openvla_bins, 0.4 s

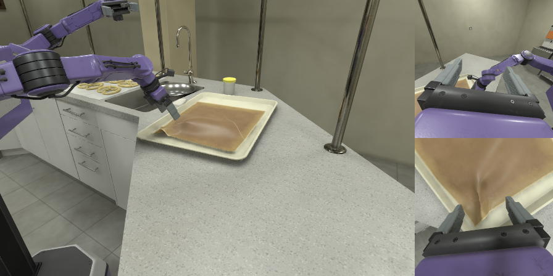R -152 -103 986, 39 65 66, 62 35 -71, 94. L -315 -483 930, 57 43 -70, -82 37 -44, 94. Camera 465, -1 -89 -46

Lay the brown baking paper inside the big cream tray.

109 104 97 128 128 128 255 128 128 128 128 128 128 255
